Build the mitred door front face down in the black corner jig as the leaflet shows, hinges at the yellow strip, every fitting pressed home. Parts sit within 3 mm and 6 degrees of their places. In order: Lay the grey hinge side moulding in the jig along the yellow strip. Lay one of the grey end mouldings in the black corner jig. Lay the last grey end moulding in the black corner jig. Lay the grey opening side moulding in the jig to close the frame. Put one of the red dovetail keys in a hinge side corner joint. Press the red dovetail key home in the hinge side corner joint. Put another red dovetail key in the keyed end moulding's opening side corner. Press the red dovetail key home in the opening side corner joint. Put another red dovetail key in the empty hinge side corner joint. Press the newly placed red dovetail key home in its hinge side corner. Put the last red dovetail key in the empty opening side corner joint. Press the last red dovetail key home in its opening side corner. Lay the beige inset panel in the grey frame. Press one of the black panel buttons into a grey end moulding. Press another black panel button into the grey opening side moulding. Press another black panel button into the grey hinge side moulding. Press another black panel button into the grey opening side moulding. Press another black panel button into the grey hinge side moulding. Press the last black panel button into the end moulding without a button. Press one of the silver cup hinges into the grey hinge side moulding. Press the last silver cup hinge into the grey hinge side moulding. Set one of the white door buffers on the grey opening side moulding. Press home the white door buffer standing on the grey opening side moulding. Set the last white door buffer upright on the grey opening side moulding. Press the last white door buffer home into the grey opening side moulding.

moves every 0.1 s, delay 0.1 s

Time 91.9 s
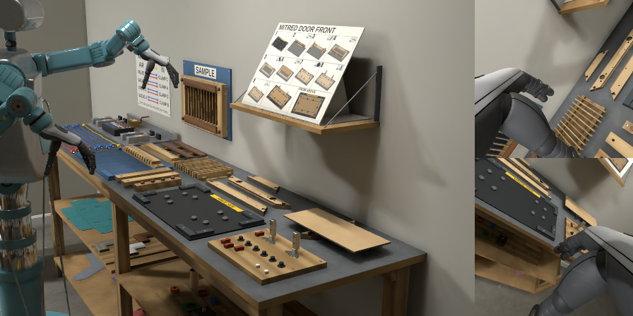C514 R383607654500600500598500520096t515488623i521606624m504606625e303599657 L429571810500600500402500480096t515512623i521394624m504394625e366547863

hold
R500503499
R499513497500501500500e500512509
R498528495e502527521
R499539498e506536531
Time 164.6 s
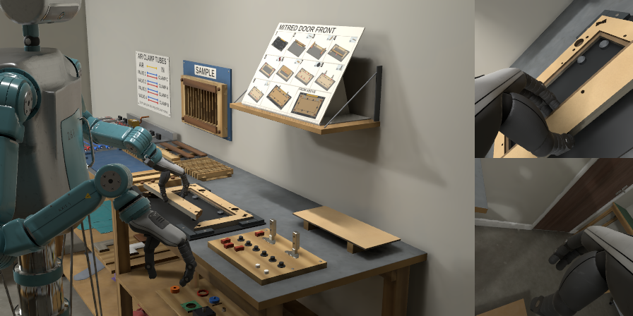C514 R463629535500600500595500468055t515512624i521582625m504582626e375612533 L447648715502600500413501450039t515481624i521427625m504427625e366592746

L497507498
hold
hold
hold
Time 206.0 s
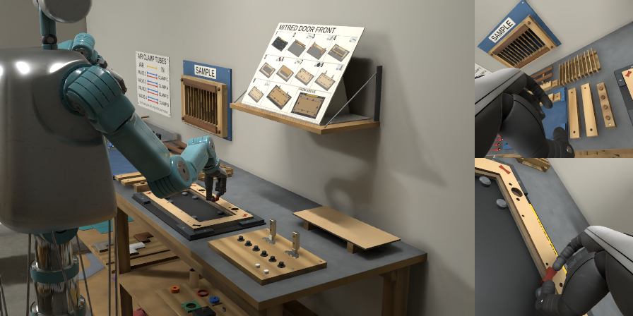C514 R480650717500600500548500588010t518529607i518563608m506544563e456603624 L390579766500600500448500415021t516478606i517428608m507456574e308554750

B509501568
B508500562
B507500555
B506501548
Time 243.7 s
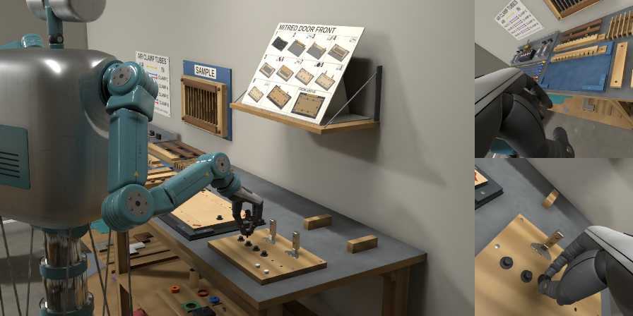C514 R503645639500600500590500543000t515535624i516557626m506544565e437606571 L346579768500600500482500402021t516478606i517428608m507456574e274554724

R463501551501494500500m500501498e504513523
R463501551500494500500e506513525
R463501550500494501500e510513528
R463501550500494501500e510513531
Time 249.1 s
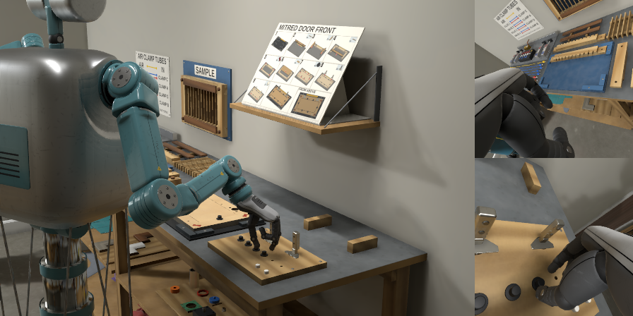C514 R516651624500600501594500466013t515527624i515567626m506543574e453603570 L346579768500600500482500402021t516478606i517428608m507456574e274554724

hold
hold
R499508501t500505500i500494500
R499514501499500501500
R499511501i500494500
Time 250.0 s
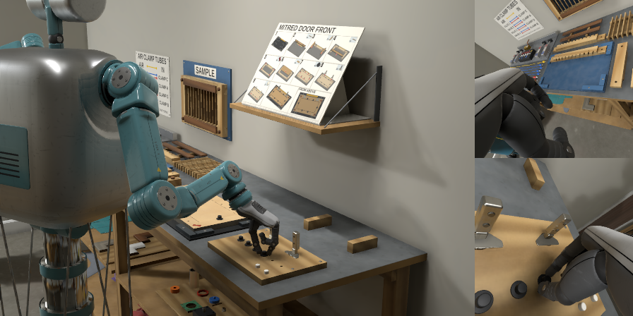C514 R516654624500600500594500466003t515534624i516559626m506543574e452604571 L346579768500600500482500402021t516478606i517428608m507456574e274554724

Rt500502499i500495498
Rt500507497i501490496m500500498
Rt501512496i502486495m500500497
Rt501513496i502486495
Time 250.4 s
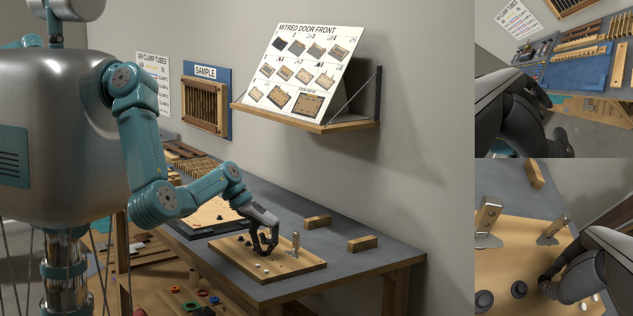C514 R516654624500600500594500466001t515534624i516557626m506544573e452605571 L346579768500600500482500402021t516478606i517428608m507456574e274554724

R500494500m500500497e503497497
R500483500m500500497e506495495
R499474505500499500500m500500497
R496472514500497500500m500500497
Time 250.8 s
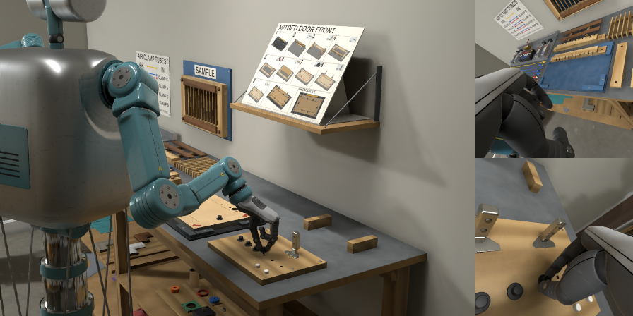C514 R516650624499600500594500466000t515535624i516556625m506544570e453603571 L346579768500600500482500402021t516478606i517428608m507456574e274554724

R492474528500494500500
R488479543500491500500m500500497
R485485552500489500500
R484491556500489500500e521512537
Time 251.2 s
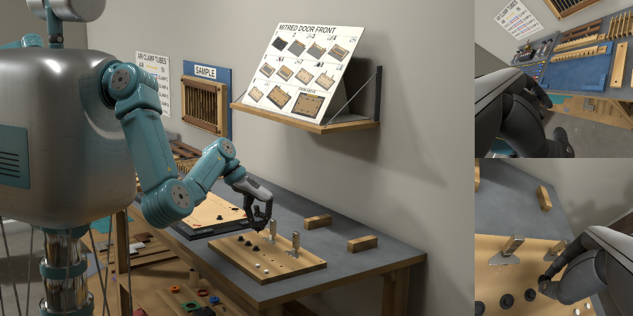C514 R512640638500600500597500475000t515535624i516556625m506544567e459605576 L346579768500600500482500402021t516478606i517428608m507456574e274554724

R483495557500489500500m500500497e519512541
R483498558500488500500
R483500558500488501500
R483500558501488501500m500501499
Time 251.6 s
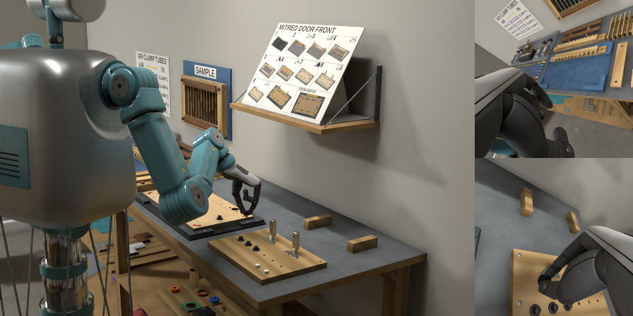C514 R504638662500600499600500492000t515535624i516556625m507544564e466611593 L346579768500600500482500402021t516478606i517428608m507456574e274554724

R483500557501488501500
R483500557501488500500
R483500557501488500500
R483501557501488500500
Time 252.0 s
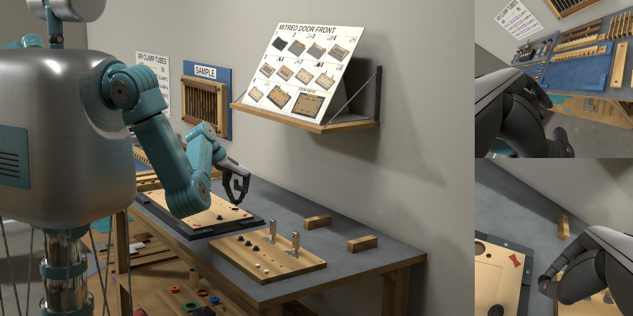C514 R497638686500600499600500509001t515535624i516556625m507545563e467614613 L346579768500600500482500402021t516478606i517428608m507456574e274554724

R483504557500488500500e498495542
R484509555500489500500e497494539
R485513550501490500500
R487516543501491501500
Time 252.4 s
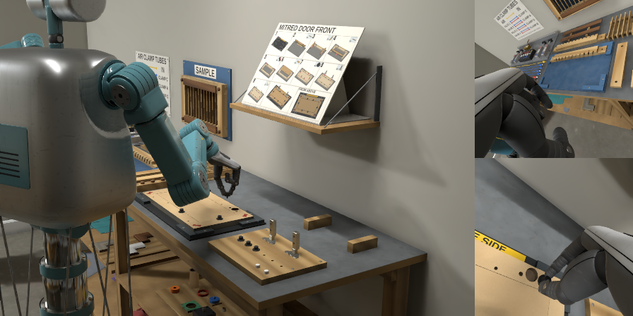C514 R490641710500600498597500525001t515535624i516556625m507545563e466612631 L346579768500600500482500402021t516478606i517428608m507456574e274554724

R490517532501493501500e497495519
R494518519501495500500e504495509
R498515509e506496502
hold
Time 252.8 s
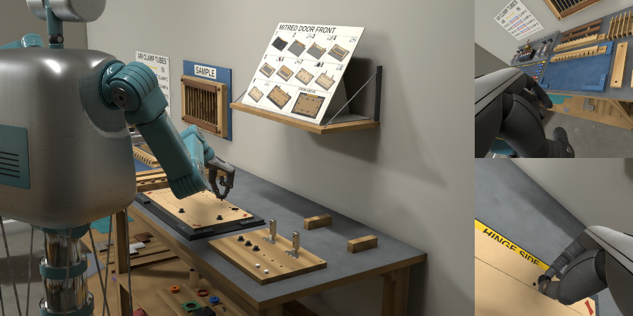C514 R487648722500600499594500534001t515535624i516556625m507545563e465610641 L346579768500600500482500402021t516478606i517428608m507456574e274554724

hold
hold
hold
R500503499502500501500
R499505499503500501500
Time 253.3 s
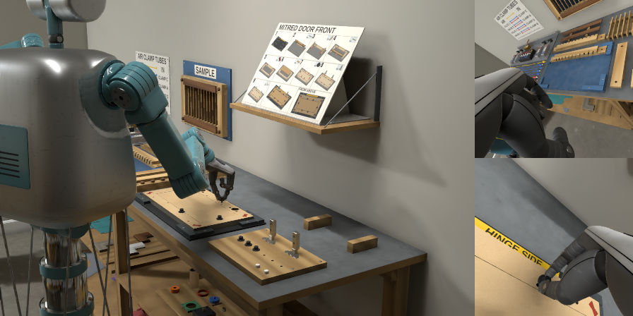C514 R487649722500600499594500534001t515535624i516556625m507545563e466609641 L346579768500600500482500402021t516478606i517428608m507456574e274554724

R499506499
R500507500
R500507500
R500506500
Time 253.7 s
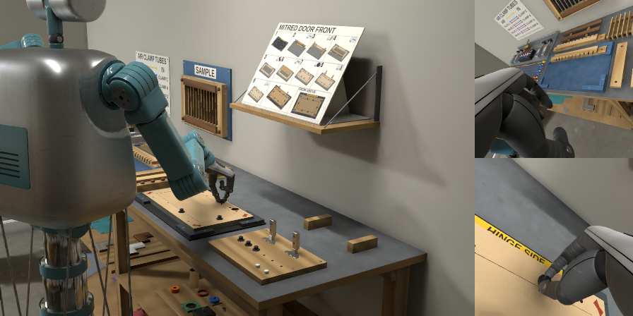C514 R486651722499600502594500534001t515535624i516556625m507545563e465610639 L346579768500600500482500402021t516478606i517428608m507456574e274554724

R500507500
R499509499
R499509499
Ri502489496
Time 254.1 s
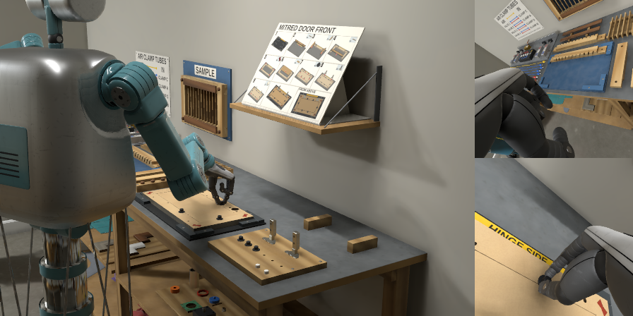C514 R486653722500600503594499534001t515535624i516556625m507545563e465610639 L346579768500600500482500402021t516478606i517428608m507456574e274554724

hold
hold
R500505499t501507498i501494498
R500500499t500499500i500499500
R500492500i500501500
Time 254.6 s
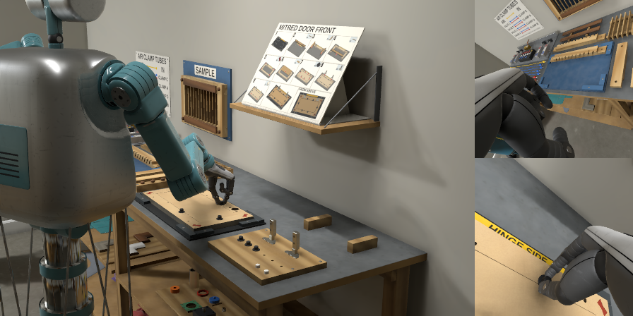C514 R486653722500600503594499534001t515534624i516556625m507545563e465610639 L346579768500600500482500402021t516478606i517428608m507456574e274554724

R501484498t500498500i500501500
R503480489500503500500t500498500i500502500
R506484475500506500500t500494500i499508500m500500502
R511492460499509500500t500494500i499509500m500501504
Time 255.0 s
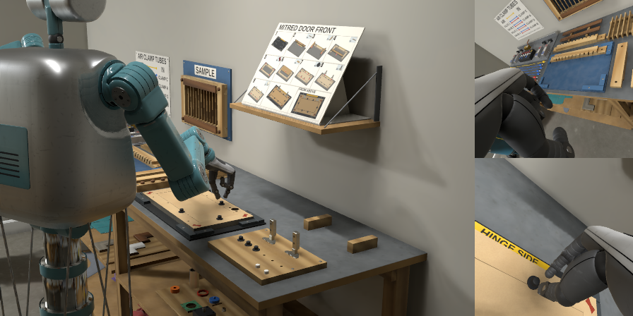C514 R487646719499600502595500532005t515532624i516558626m507545563e466610638 L346579768500600500482500402021t516478606i517428608m507456574e274554724

R514499449499511501500m500499505e508505461
R516502443499513500500t500498500m500499508e508504456
R516502442499513500500
R516503443499513500500
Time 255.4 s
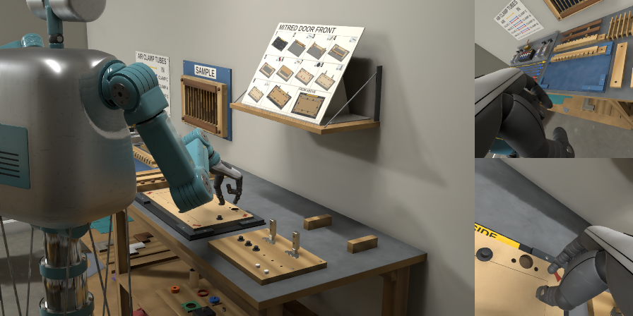C514 R493646697500600502599500516013t515527624i515566625m507544570e469612623 L346579768500600500482500402021t516478606i517428608m507456574e274554724

R515503443499513500500m499500502
R515503442499513500500m499500502
R516503442499513500500
R516503442499514500500m500500501e499489455
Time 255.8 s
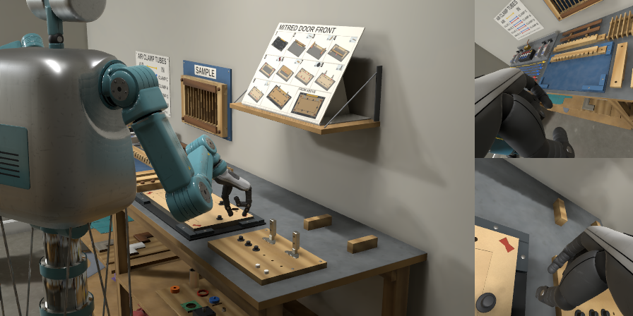C514 R500647673499600502600501497013t515527624i515567625m506544574e469612603 L346579768500600500482500402021t516478606i517428608m507456574e274554724

R516502443499514500500
R516502444499513500500
R515502445499512500500
R513502451499511500500
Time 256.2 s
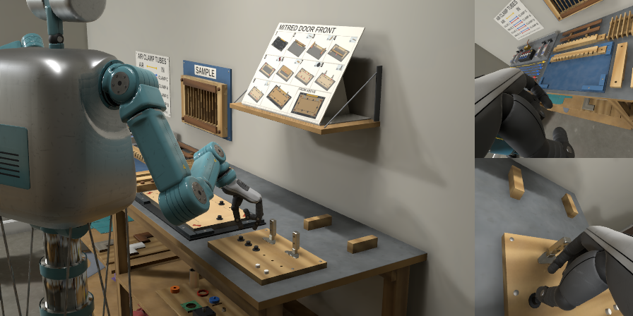C514 R506648649499600501598501478013t515527624i515567625m506544574e467607585 L346579768500600500482500402021t516478606i517428608m507456574e274554724

R511503459499510499500
R508508471499507500500
R505511482499504500500
R502509492
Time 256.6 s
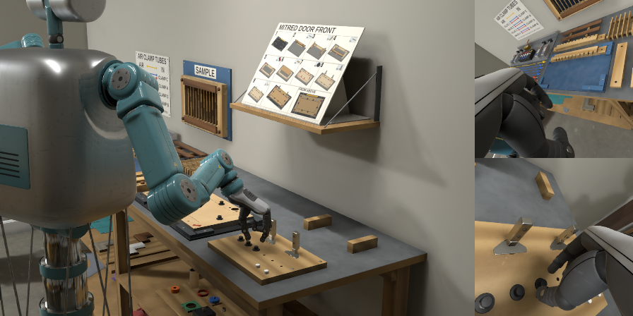C514 R511650634499600501594501466013t515527624i515567625m506544574e463602573 L346579768500600500482500402021t516478606i517428608m507456574e274554724

hold
hold
hold
R500506501t500505500i500495500e502499500
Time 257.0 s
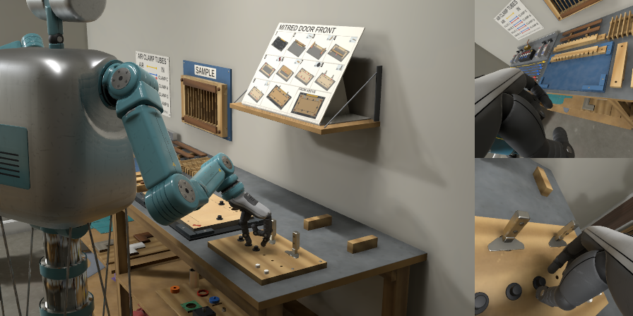C514 R511651633500600500594500466013t515527624i515567625m506544574e462602572 L346579768500600500482500402021t516478606i517428608m507456574e274554724

R500511501
R500509501i500494500
Rt500504500i500494500
Rt500504500i501494500
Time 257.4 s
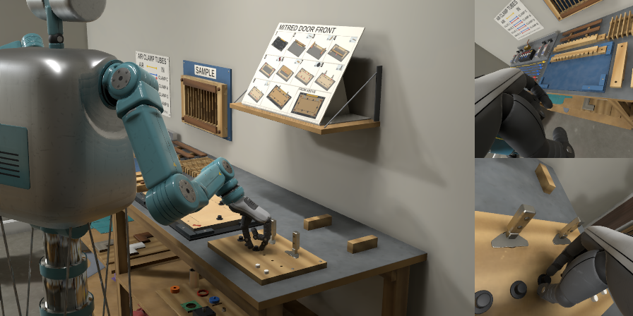C514 R511654633500600500594500466006t515531624i515562626m506544574e462602573 L346579768500600500482500402021t516478606i517428608m507456574e274554724

Rt500504500i501494500
Rt500504500i501493500
Rt500502499i500496498
Rt501507497i502491496m500500498
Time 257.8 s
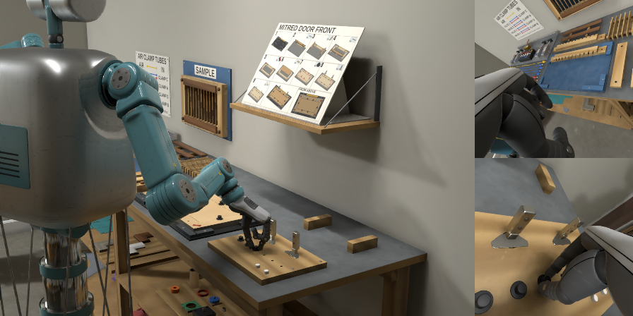C514 R511654633500600500594500466002t515534625i516557627m506544574e462602573 L346579768500600500482500402021t516478606i517428608m507456574e274554724

Rt501512495i502488494m500500497
Rt501513496i502487495
R500494500m500500497
R500483500m500500497
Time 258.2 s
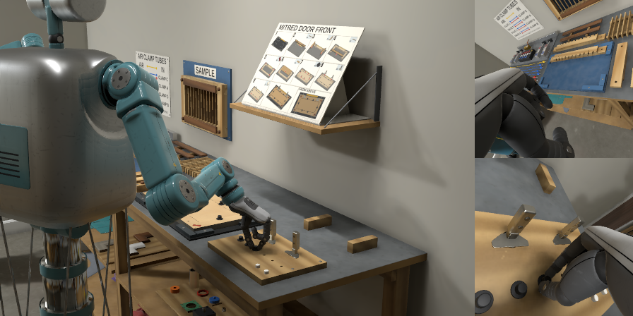C514 R511654633500600500594500466001t515535624i516556625m506544571e462602573 L346579768500600500482500402021t516478606i517428608m507456574e274554724

R496475506500498500500m500500497
R489473516500495500500m500500497
R479478529499491500500
R469486542499487500500m500500497e511511524
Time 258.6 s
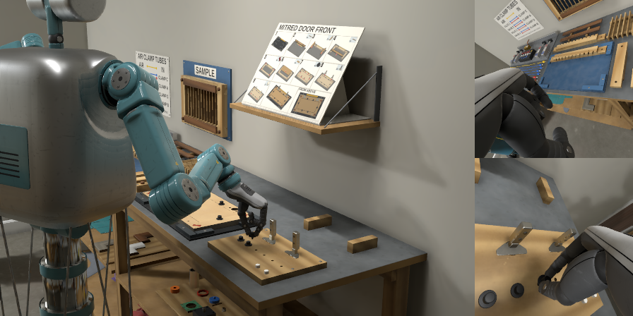C514 R508644637500600500596500470001t515535624i516556625m506544568e464601573 L346579768500600500482500402021t516478606i517428608m507456574e274554724

R464493550500484500500e510515532
R462497553500483500500e505517537
R461499554500483501500t502512496m500500497e500518541
R461499554501483501500e497517543
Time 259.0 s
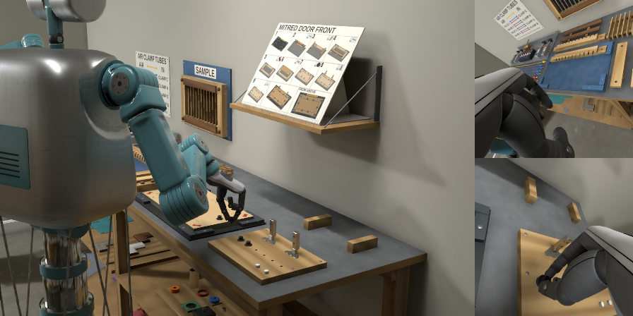C514 R492642658500600499600500493001t515535624i516556625m506544566e467607586 L346579768500600500482500402021t516478606i517428608m507456574e274554724

R461500553501483501500e495516544
R462500553500482500500e493513545
R462500553500482500500e490510545
R461500553501483501500e488507545
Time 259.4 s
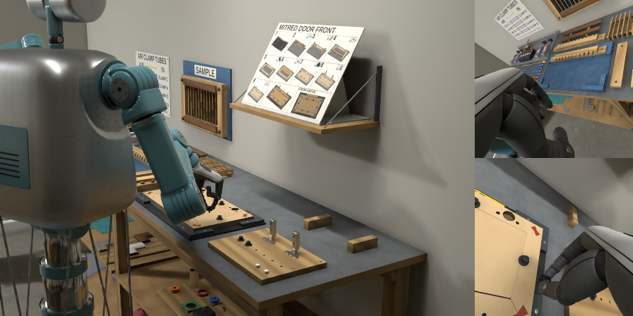C514 R476641681501600499598500518001t516535624i516556625m506544563e465614605 L346579768500600500482500402021t516478606i517428608m507456574e274554724

R461500553501483501500e488504544
R461500554501483501500e487501544
R461502553500483501500e486498543
R462504553500483501500
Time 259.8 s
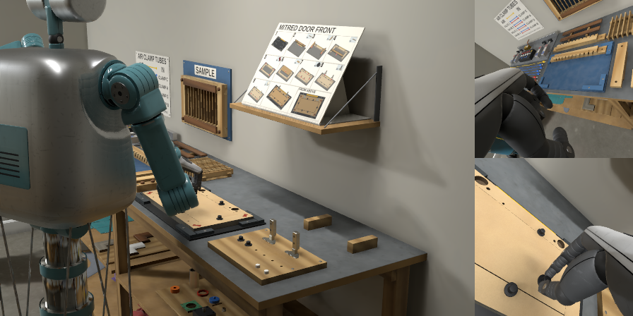C514 R460642703500600499591500541001t516535624i516556625m506544563e460616624 L346579768500600500482500402021t516478606i517428608m507456574e274554724

R464507549501484501500
R468510544501486501500
R476513533501489501500
R485516521501493501500
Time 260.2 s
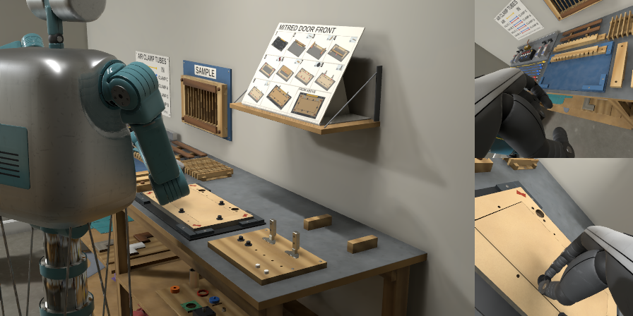C514 R445645723500600499580500560001t516535624i516556625m506544563e453614640 L346579768500600500482500402021t516478606i517428608m507456574e274554724

R492515511501496501500
R497508504
hold
hold
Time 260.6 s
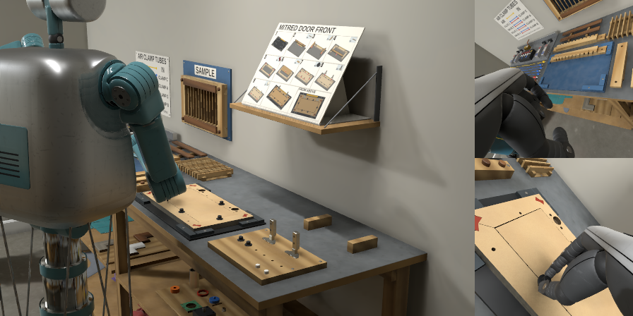C514 R442649727500600500576501564001t516535624i516556625m506544563e450613644 L346579768500600500482500402021t516478606i517428608m507456574e274554724

hold
hold
R501501499501500501500
R502503498502500502500
R501505499
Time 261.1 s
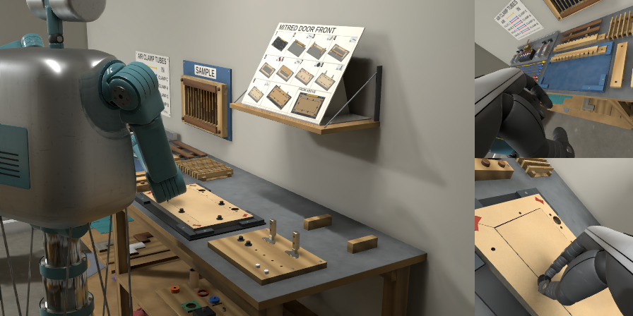C514 R442649727499600500576501564001t516535624i516556625m506544563e451613643 L346579768500600500482500402021t516478606i517428608m507456574e274554724

R500507500
R499507500
R500506500
R500507499
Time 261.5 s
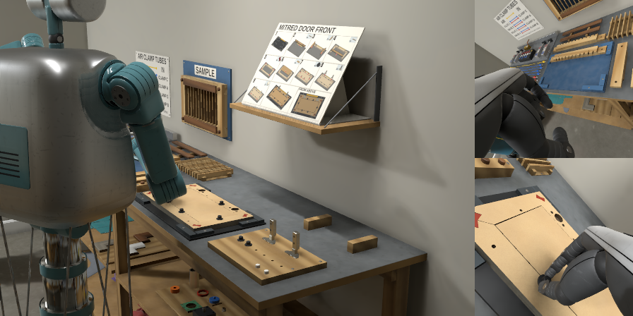C514 R442652727498600501577501564001t516535624i516556625m506544563e451614642 L346579768500600500482500402021t516478606i517428608m507456574e274554724

R500509499
hold
R500508498
hold
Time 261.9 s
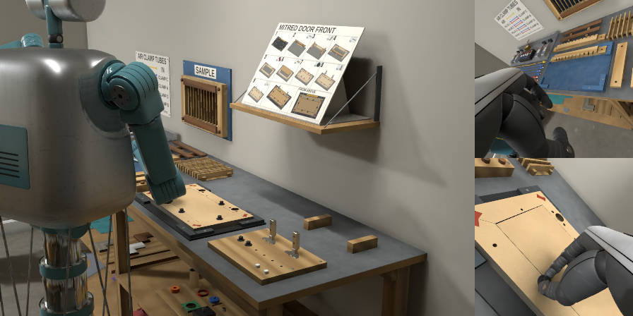C514 R443653727498600503577500564001t516534624i516556625m506544563e450614641 L346579768500600500482500402021t516478606i517428608m507456574e274554723

hold
R500504499t500506498i501494498e503499502
R500499499t500499500i500499500
R500491499i500501500
R501484498499501500500t500499500i500502500
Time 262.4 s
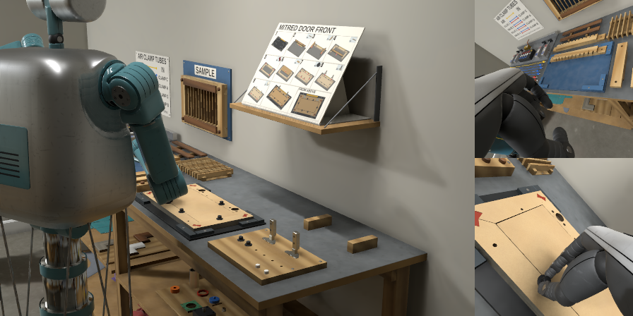C514 R442652727498600502576501564003t516533624i516557626m506544563e451614642 L346579768500600500482500402021t516478606i517428608m507456574e274554724

R507480490500504500500t500498500i500502500
R515483480500507500500t500493500i499509500m500500502
R525492467499512500500t500494500i499509500m500499507
R532499457499515500500t500496500
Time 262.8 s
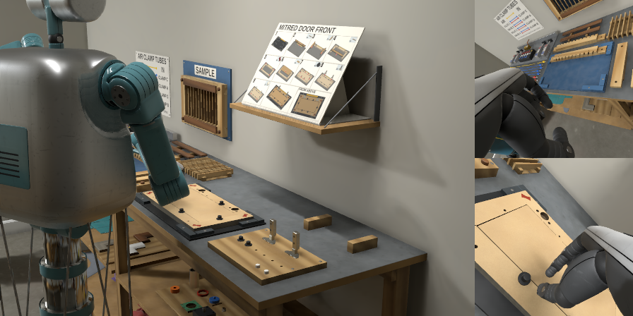C514 R447645721498600502581501559008t516529624i516561625m506544564e453614640 L346579768500600500482500402021t516478606i517428608m507456574e274554724

R535502452499517499500m500500504e515505463
R536502451499517499500m500500502
R537502452499517499500m500500502
R536502452499518500500
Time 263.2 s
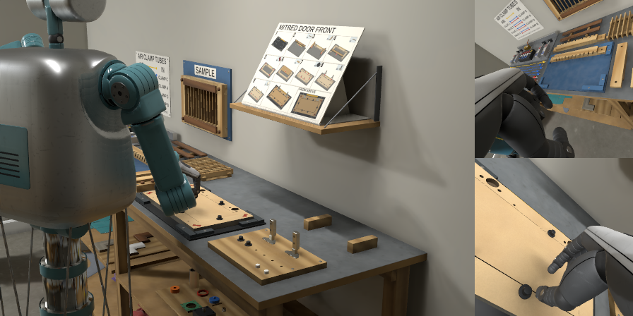C514 R462645701498600502593501538013t515527624i515566625m506543570e458616625 L346579768500600500482500402021t516478606i517428608m507456574e274554724

R536502452499518500500m500500502e511497462
R536502452499517499500m500500502e511494462
R536502452499517499500m500500502e509492462
R535502451499517499500m500500502e507491462
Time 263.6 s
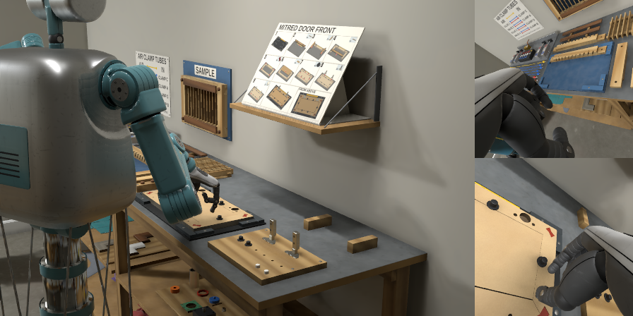C514 R477646681499600501599501513013t515527624i515567625m506543572e463615608 L346579768500600500482500402021t516478606i517428608m507456574e274554724

R535502451499517500500m500501502e506489463
R536502452499517500500e505488465
R536502453499517499500e503487467
R534502454499517499500e502487470
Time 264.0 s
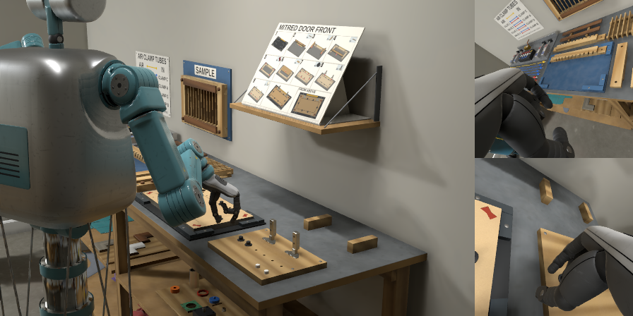C514 R492647660499600501599501489013t515527624i515567625m507544574e465610592 L346579768500600500482500402021t516478606i517428608m507456574e274554724

R530502459499515499500e501487474
R526502465499512499500
R518507476499509500500
R511511486500505500500
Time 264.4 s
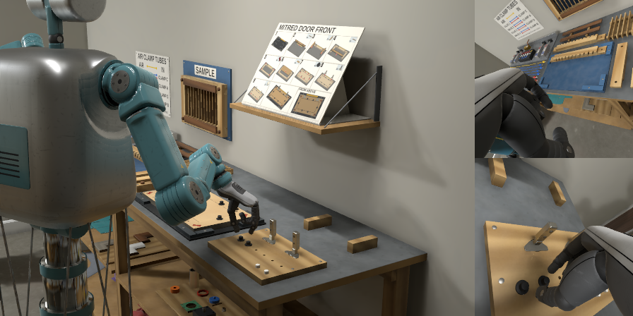C514 R504648644500600500595500469013t515527624i515567625m507544575e466605581 L346579768500600500482500402021t516478606i517428608m507456574e274554724

R505508493
R501503498500501499500
hold
R500500500499500500500
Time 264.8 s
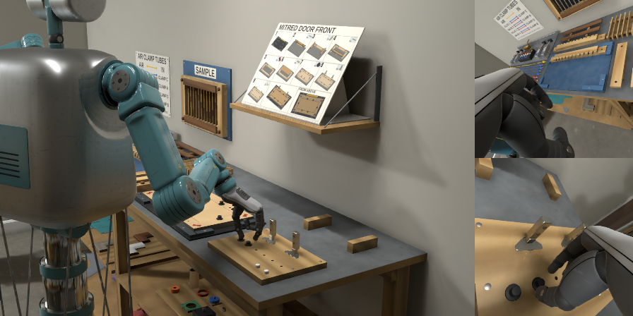C514 R506651642500600500594500466013t515527624i515567625m507544575e465604578 L346579768500600500482500402021t516478606i517428608m507456574e274554724

R500500500
hold
R500504500t500504500i500495500
R500511500
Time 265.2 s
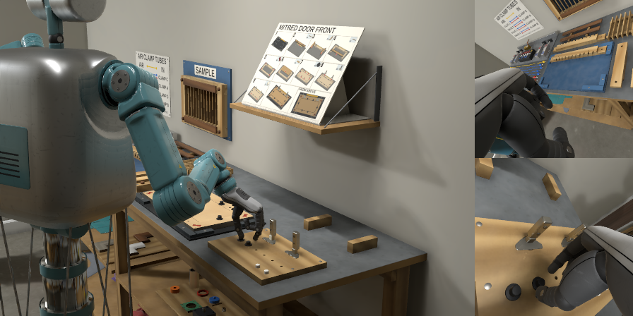C514 R506651641500600500594500466013t515527624i515567625m507544575e465605579 L346579768500600500482500402021t516478606i517428608m507456574e274554724

R500513500i500495500
Rt500503500i501495500
Rt500503500i501495500
Ri501495500
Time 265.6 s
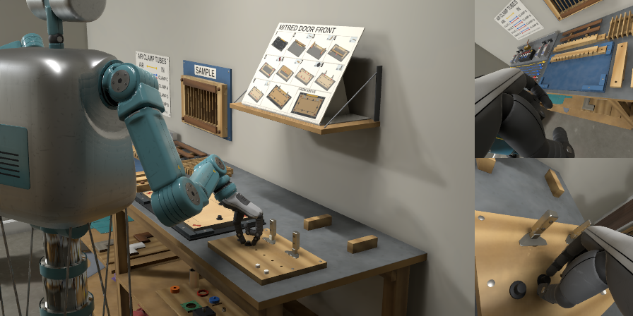C514 R506654641500600499594500466006t516531624i516561626m507544575e464605579 L346579768500600500482500402021t516478606i517428608m507456574e274554724

Rt499503500i500495500
Rt499503500i500495500
Rt499500500i500498499
Rt501505498i501494497m500500498
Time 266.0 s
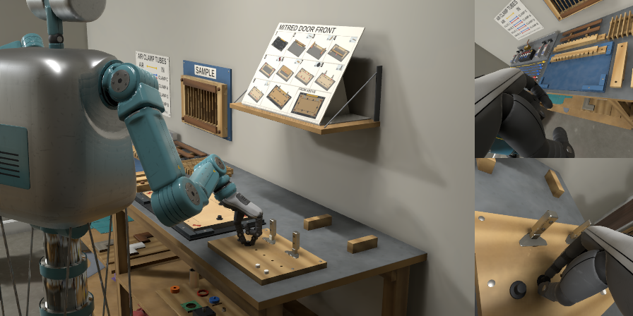C514 R506654642500600500594500466003t515533624i516557626m507544575e464605579 L346579768500600500482500402021t516478606i517428608m507456574e274554724

Rt502510497i502489496m500500497
Rt502513496i502487495
Ri502488496m500500497
Ri502488495m500500497
